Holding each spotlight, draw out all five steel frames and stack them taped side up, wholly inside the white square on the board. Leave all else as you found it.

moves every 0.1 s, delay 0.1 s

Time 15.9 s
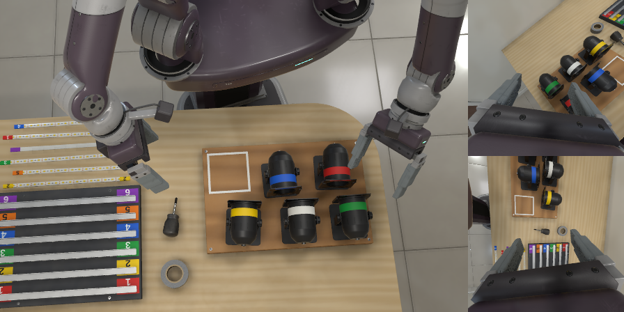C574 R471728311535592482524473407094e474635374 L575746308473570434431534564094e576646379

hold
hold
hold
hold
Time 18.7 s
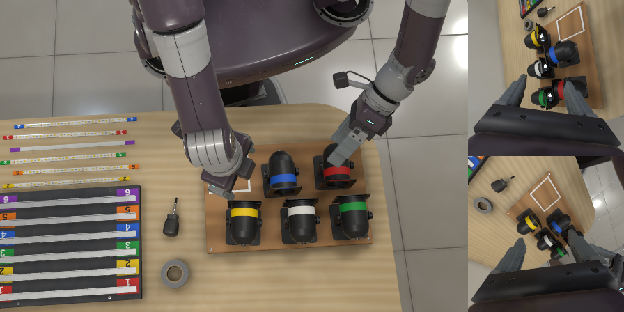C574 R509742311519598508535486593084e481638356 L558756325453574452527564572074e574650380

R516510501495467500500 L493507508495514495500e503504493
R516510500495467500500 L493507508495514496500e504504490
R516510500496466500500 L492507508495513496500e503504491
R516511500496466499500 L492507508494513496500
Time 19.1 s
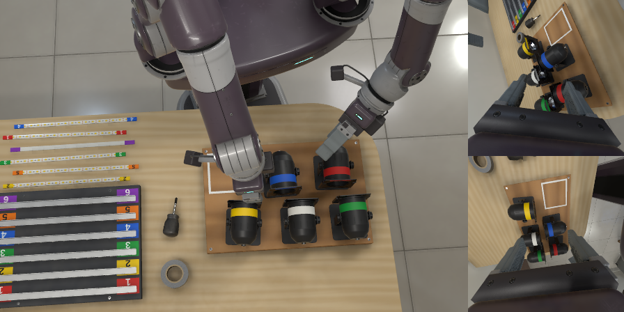C574 R516746310513599510484493598084e486641351 L554759328449574456545567559074e575652378

R515511500496467499500 L492507507494513496500
R514510500496467499500 L493507507494513496500
R514511500496466499500 L493508507494514496500
R513511500496466499500 L493508506494514496500
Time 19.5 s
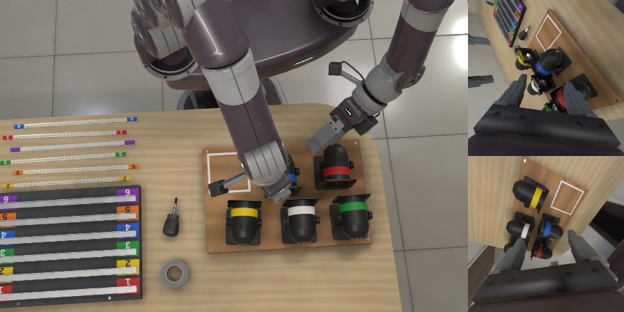C574 R523751310509599510437498578084e492644346 L551763331445573460560568542074e576655376

R513511500496466499500 L492507506494513497500
R512512501497466500500 L492507506493513497500
R512512500497467500500 L492509506493513497500
R512513500497467499500 L491510505493513497500
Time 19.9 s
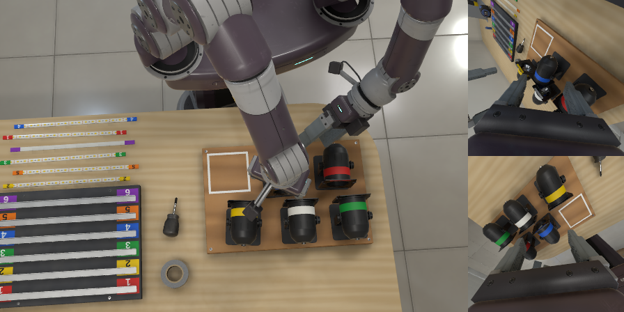C574 R529757310504600509407501536084e498647343 L548767333441572464570568522074e576658374

R513516501498469499500 L490512504495510498500
R512519501500473500500 L489514503496507498500
R509518501501483501500 L492511502
R505515502501493501500 L495507500499501500500
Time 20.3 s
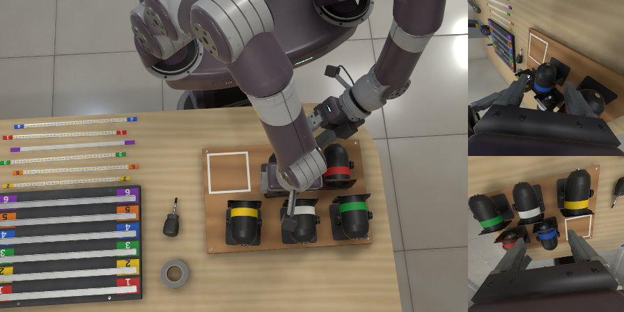C574 R534765310500600509400501494084e505652339 L544773335438572468574567507074e575664371

R501508502
R499502501500500500500 L499500501
R499499501
hold
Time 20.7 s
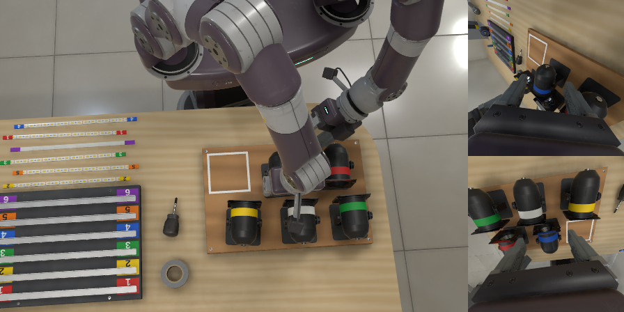C574 R535768310499600510401500490084e508655337 L543774334438571468574567506074e575666369

hold
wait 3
R499499502 L498499502
hold
R499499501 L499499501
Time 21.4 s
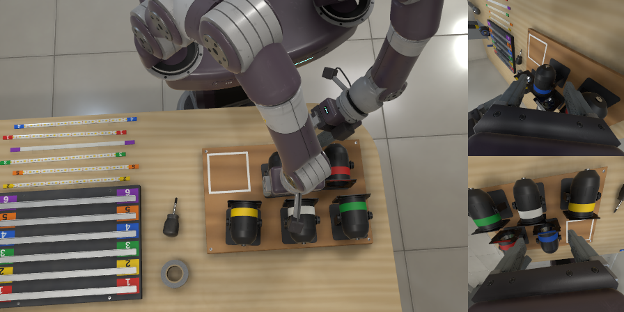C574 R535768310499600510400500490084e508655337 L543774335438572468574567507074e575665369

hold
hold
R499509502 L491510495
R499519504500501500500 L482521489500500499500
R499523503 L479525487
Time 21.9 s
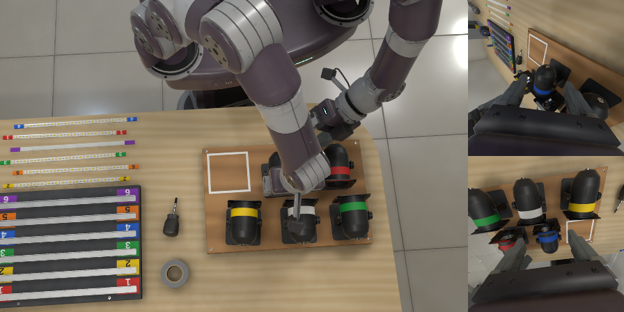C574 R535769310499600510400500490084e508656337 L541776334438571468574567507074e574667368

R499522503 L480523489
R499516503 L485517493
R499510503500500500500 L490511496
R499505502 L495505499
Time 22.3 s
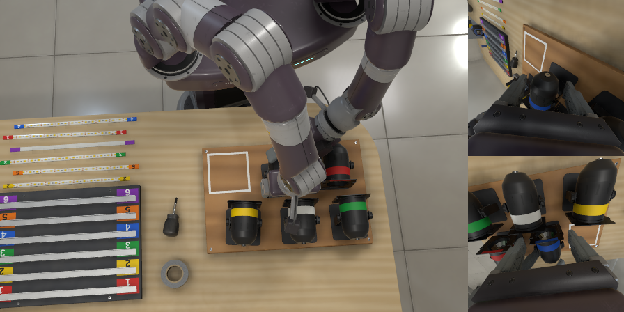C574 R535779311499599510400500491084e512661333 L533786329438572468574567507074e568676362

R499501501500500500474 L498501500500500500472
R500500501 L499500500
L499501500
L499501500
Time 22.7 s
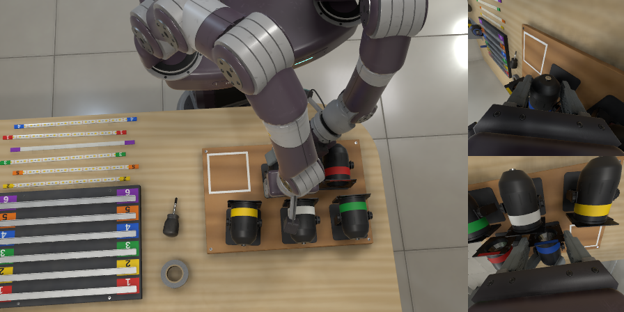C574 R535780312499599510400500491069e512662332 L532787328438572468574567507057e567678361

Le499501497
hold
R499500500
hold
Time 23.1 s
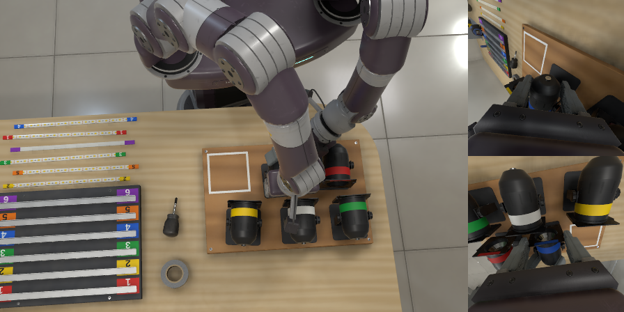C574 R535780312499599510400500491069e513662332 L532787328438572468574567506057e567678360

hold
R499496500
R499491501
R499482501
R499475501
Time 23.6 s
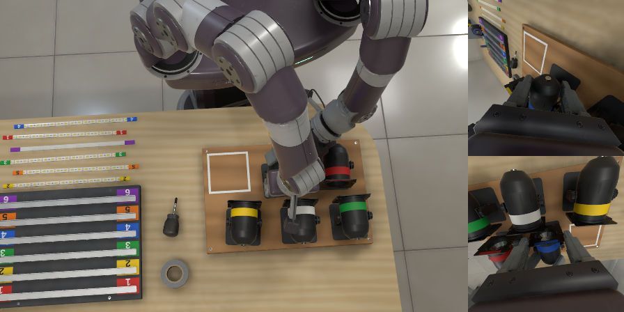C574 R535779312499599510400500491069e512661333 L532787328438572468574567506057e567678360

R499470501
R499469501
R500473500500500500500
R499479500499501499500 L499501500500500499517
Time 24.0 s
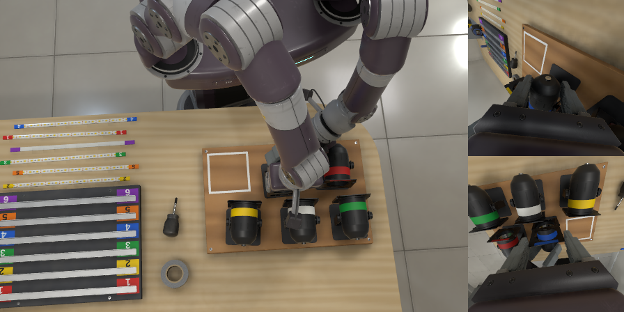C574 R535767312499600510400500491069e507654338 L532787328438572468574567506057e567678360

R497482500495506499500
R494483500491511499500 L500500501
R493487500488517499500 L503495503500500500500
R492492501486522498500 L507490506
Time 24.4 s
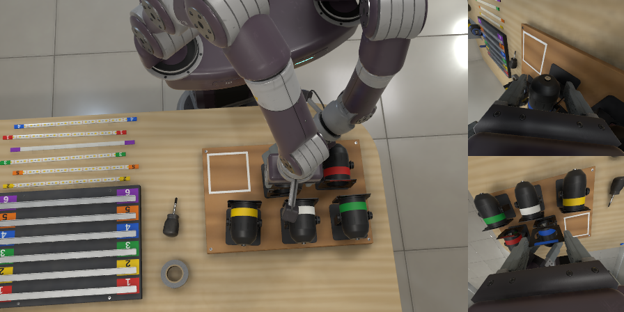C574 R534759311501600502400501500069e502648345 L532787328438572468574566507074e567678360

R493496501487523496500 L514482509
R493497501489523493500 L519477511
R493497500491524491500 L517479509
R492498501493524490500 L511486507
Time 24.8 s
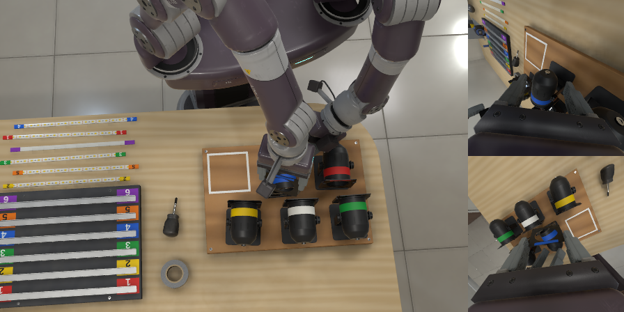C574 R531756311505598483406510532069e498644352 L538780331439572468574567507074e571671365

R491499502495524488500e490497510 L504493504
R491499502497525486500e488498509
R491500503500527485500
R490501504502528483500
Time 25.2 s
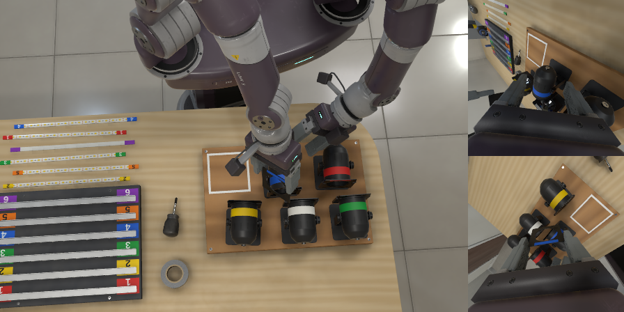C574 R527756312514595472427529562069e493643356 L541777333439572468574566507074e573668367

R489501504504529482500 L500499501
R490502505506529482500
R490502505509528483500
R490503505510527483500e501493487
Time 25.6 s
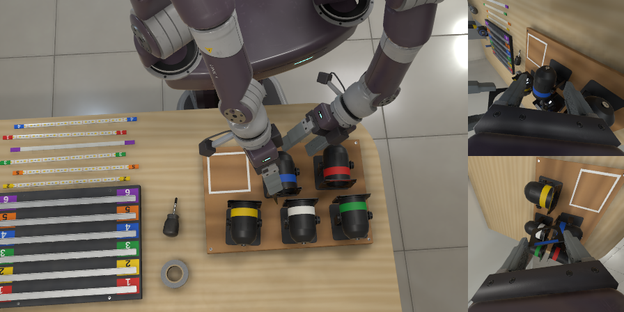C574 R523757313525591468470539587069e486644360 L541777333438572468574566507074e573668367

R491504504512527484500e497499490
R490503505513527484500e495501492
R490504506515526485500e495502490
R490504505516526485500e494504490
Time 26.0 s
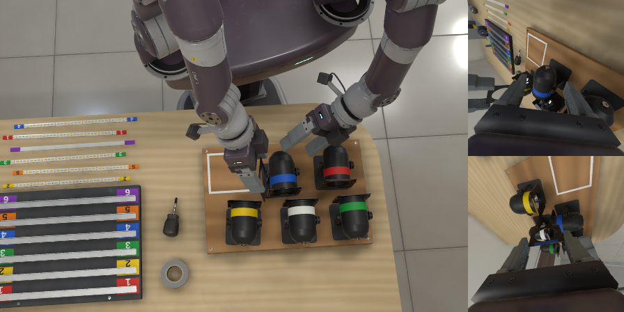C574 R519758315536589471517524596069e485642356 L541777333438572468574567507074e573668367

R491504505517526486500e493505490
R492504505517526486500e493505489
R492504505518526487500e492506488
R491504505519525487500e491506487
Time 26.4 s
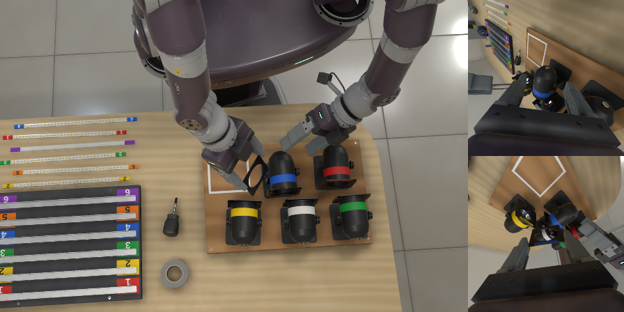C574 R515760317545586477555494584069e482644351 L541777333438572468574566507074e573668367

R492505505520525488500e490507486
R493505504521524488500e490508486
R493504504522523488500e488509487 Le501499497
R493505505523523489500e487510484
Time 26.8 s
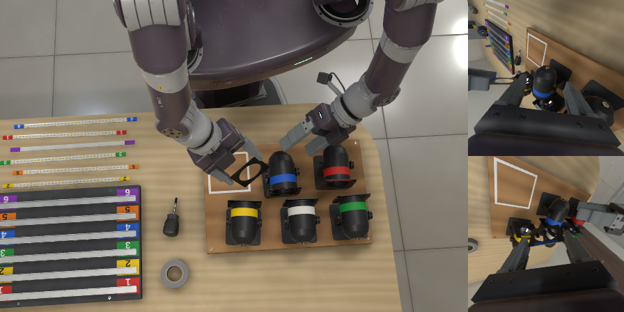C574 R512762319554583484576460551069e478647345 L541777333439572468574566507074e573668368

R493505505523523489500e487511483 Le500500497
R494505504523522489500e485511480
R494505505524521489500e484512477
R494504504525520490500e482514476
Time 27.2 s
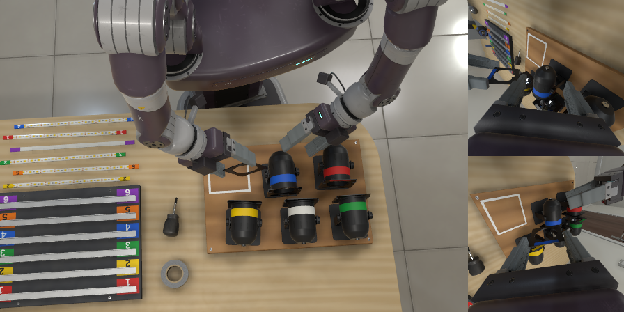C574 R509764321564576492577436505069e472652338 L541777333439572468574566507074e574668366

R494505504526520490500e481517477
R495505504526519490500e479519477
R495505505527518490500 Le499502505
R495505505528517490500
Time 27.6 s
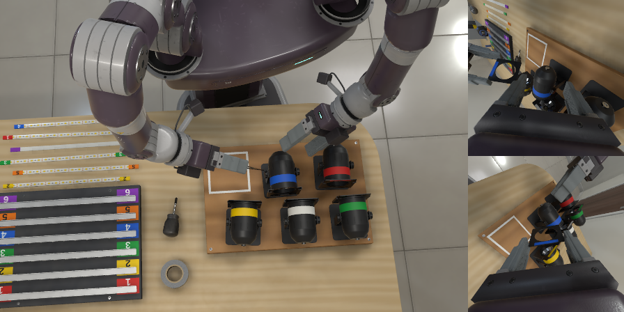C574 R506767322575566499560432458069e464659328 L541777333438572468574567507074e574668366

R494505504528516489500
R494505504528514490500
R494507505530513490500
R493510505530512491500
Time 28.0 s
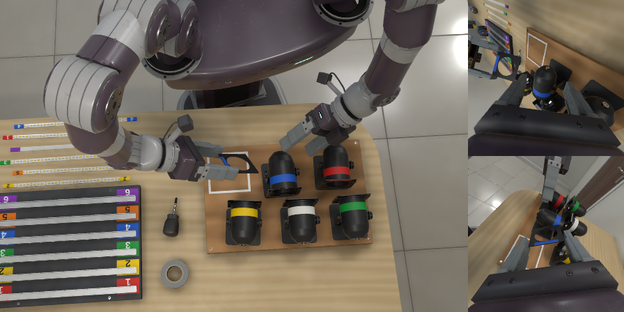C574 R504769324585552506536451420069e453669319 L541777333439572468574566507074e573668367

R491517505530512491500
R489525505528513491500
R491536504520511493500
R494543502512508496500
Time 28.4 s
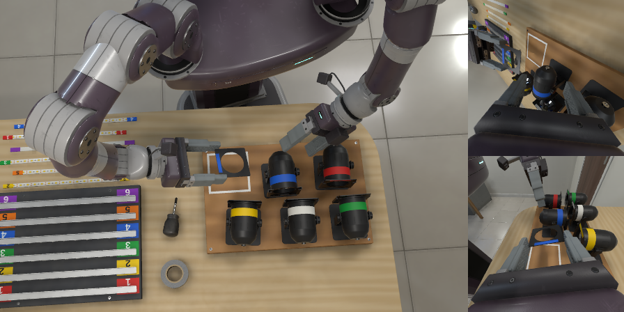C574 R500777326593534509514488402069e441688313 L541777333439572468574566507074e573668367

R497537501506505498500
R500525501
R501514501
R501507501
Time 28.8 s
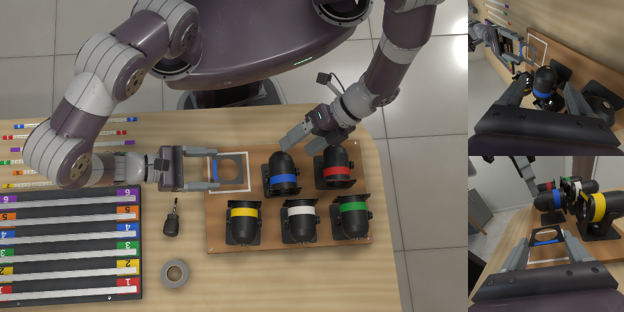C574 R498792326596528506506500400069e435708311 L541777333439572468575566507074e573668367

hold
R500500501
hold
hold
hold
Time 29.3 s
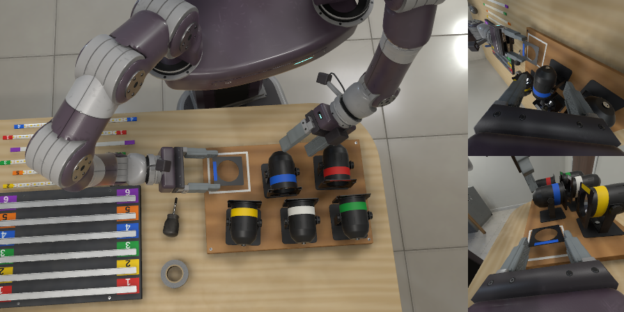C574 R498794326596529505506499400069e435709311 L541777333439572468574566507074e573668367

hold
R501499501
R502499501 L501499501
L502500501
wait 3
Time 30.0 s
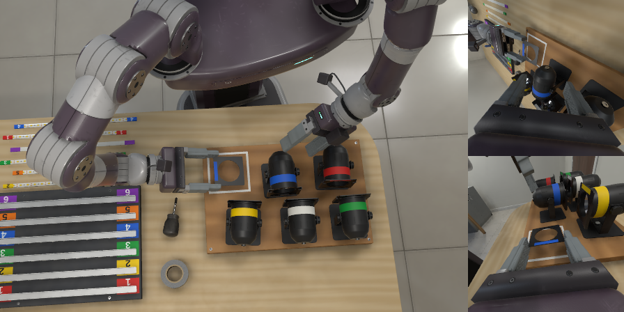C574 R498794326596529505506499400069e435709311 L541777333439572468574566507074e574668367

R500503502501501500500
R500507503
R500507503501501500500 L500499501
R500505502
R501503501
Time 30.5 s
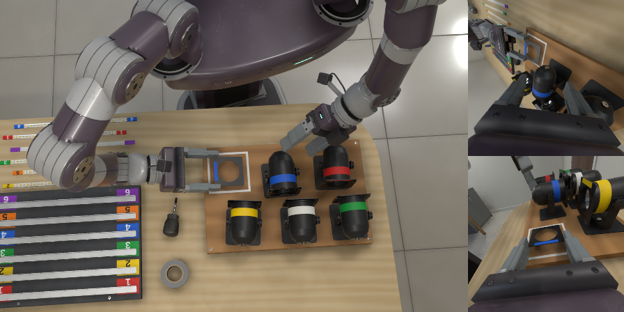C574 R498796327596529505505501400069e434712311 L541777333439572468574566507074e574668367

R501501501500500500510
R501500501500500500507
R500499501
hold
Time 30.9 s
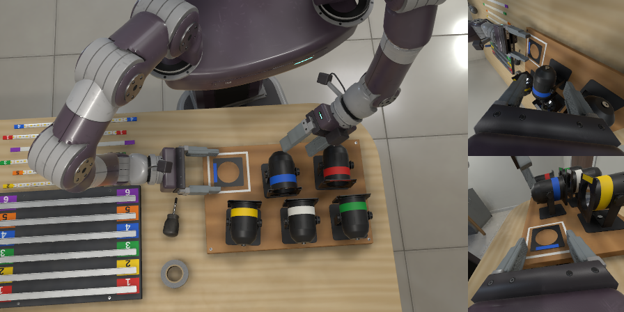C574 R498798327596529505504501400079e434713311 L541777333439572468574566507074e574668367

R500498501 L501498501
R501494501500499500500 L502490501497500499500
R503488502500498500500 L504483499495502497500
R507480503498496501500 L508483498493510490500
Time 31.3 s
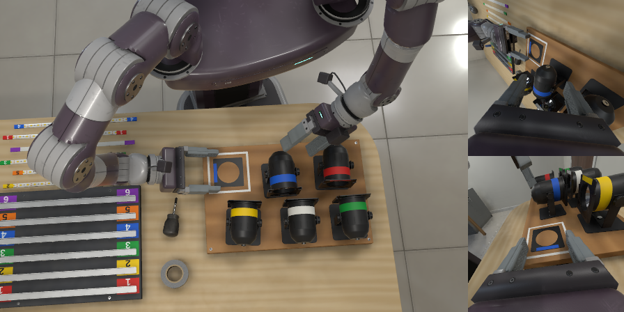C574 R498797326596529505505501400076e434712311 L541775332439572467575566506074e573666369

R511474503496493502500 L512488496493518483500
R515474502494489505500 L514492495493522479500
R516479501492488508500 L514495494493523477500
R515484501490488510500 L514497495493523476500
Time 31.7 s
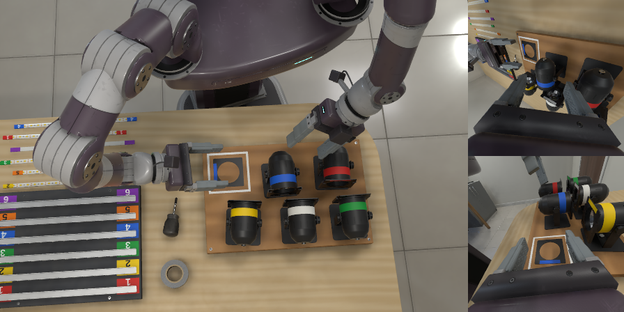C574 R502787327593534513516496401076e443699308 L545770331449581471586547481074e571659374

R514487502488489510500 L513497495493523476500
R513489501487489510500 L514497494493523477500
R511492501488490510500 L515497493492522477500
R511493500488490510500 L516497492491522477500
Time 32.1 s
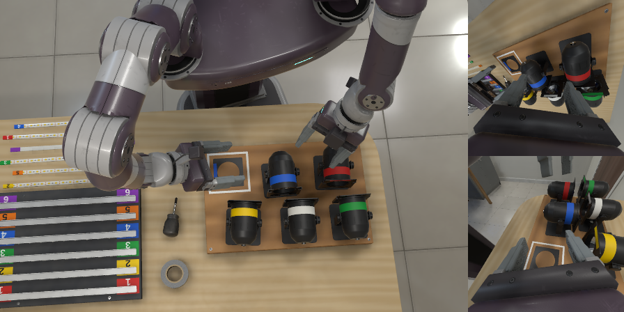C574 R509781327583551521534484407076e458683308 L551768328471593476584512447074e566654375

R511493500487489510500 L516496490490522477500
R511493500486489509500 L518496488489522478500
R511493499486489508508 L519496487488522480500
R512493499486489508500 L518496487488520483500
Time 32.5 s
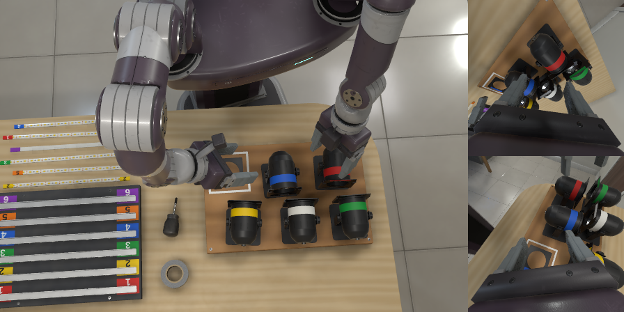C574 R513779327571567522551474418076e472670314 L558767322494594467560477423074e563652375

R513493499487489508500 L515496489489517486500
R512493499488490507500 L512497491492512490500
R511494499488490505500 L510498494494508494500
R512494498488490505500 L508498495495507496500
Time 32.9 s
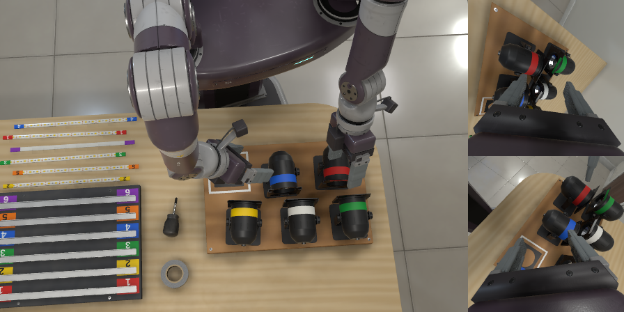C574 R519776326558579519567466434084e483661322 L565765317503588453532455417074e564656381

R514493497487489506500 L507498494495507497500
R515493497486489506500 L508499493494508498500
R517493497485489505500 L509498492492510498500
R518492497485489505500 L511497489491511499500
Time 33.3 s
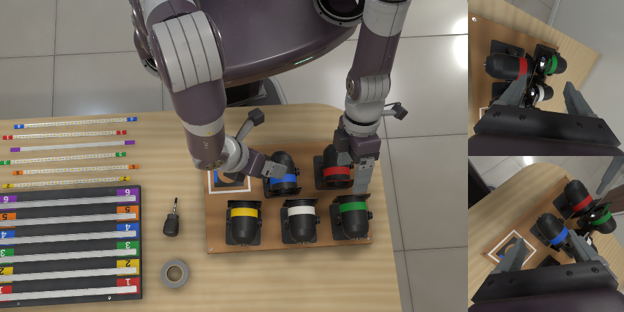C574 R524774324548587511580462453084e491655331 L568765313502584446520447418074e565658382

R519491497486489506500 L514497484489513501500
R521491496486489506500 L516497481486516504500
R523492495485489506500 L516497480484518507500e537510471
R524492495485489506500 L515496481484521509500e544517471
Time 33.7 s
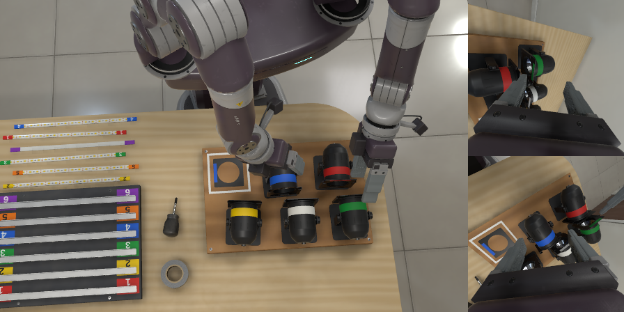C574 R533771322539592499589462476084e498651342 L574764306489574434505434425074e573659374

R526491495485490506500 L514497481483523511500
R528491494485491507500 L513497483483525511500
R529491494486492508500 L512498487484528509500
R529492494488494508500 L510499490486530505500
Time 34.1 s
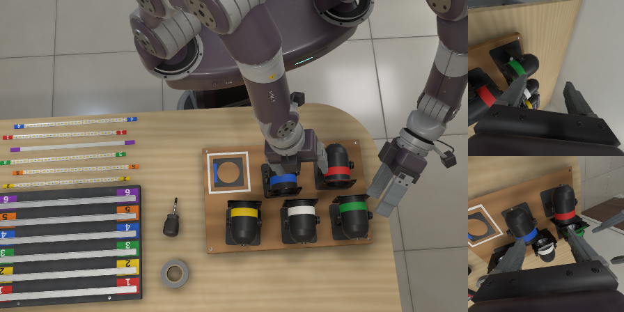C574 R544768320530594483595469499084e504651350 L580763298455554429493418443074e592668363

R528493494489495508500 L508501492488531501500
R526494494491497508500 L506502494489531498500
R524495494492499508500 L505504497491531495500
R522497495494501508500 L505506498494531491500
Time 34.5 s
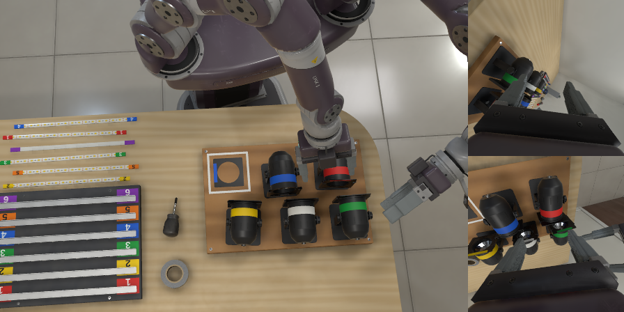C574 R557765317519593470598483510084e514651353 L584764295424541449475410465074e605683355

R521499496496502508500 L506507497496530488500
R521502496498503508500 L506512495497526487500
R521506495500503506500 L505521493498521488500
R517508495501502503500 L501523494499514492500
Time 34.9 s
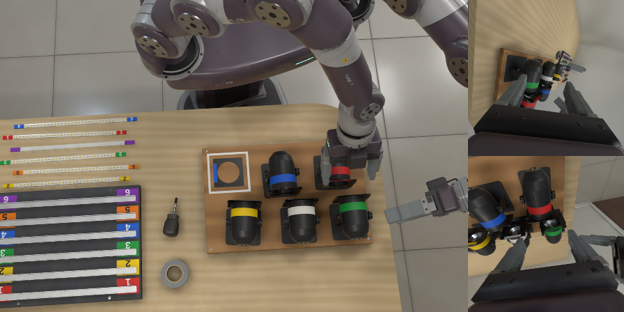C574 R567766314506593464600497508084e524656353 L587768293416551483450414489074e606693347

R510508496 L496519497500506497500
R503505498500500500500 L494511500500502499500
hold
L498499501
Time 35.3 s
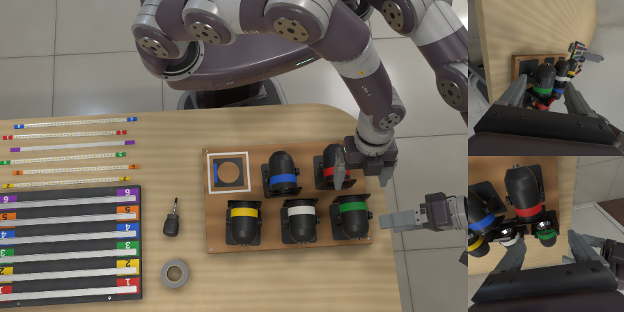C574 R572769312502594465600500506084e529662352 L587776291418557495443418496074e605702342

hold
hold
hold
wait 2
R497499501 L497499500
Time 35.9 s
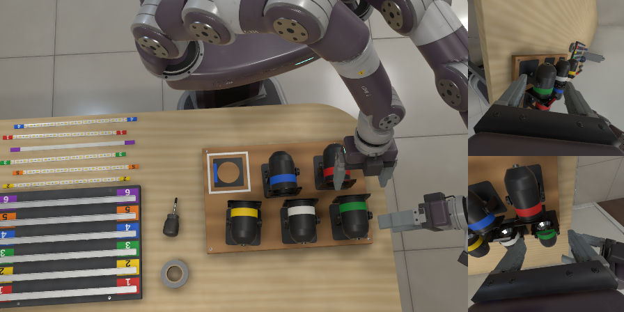C574 R572769312502594465600500506084e529662352 L587776291418557494443418496074e605702342

hold
hold
hold
R498509499 L485507500
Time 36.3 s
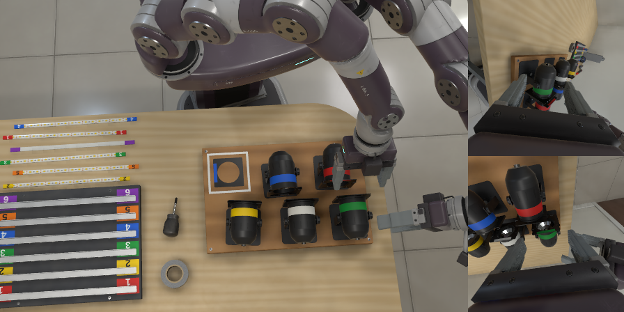C574 R572769312502594465600500506084e529661352 L587776291418557494443418496074e605702342

R498519497 L472515499500499500500
R497522495 L468519498
R498519494 L471518498
R499515496 L478514500
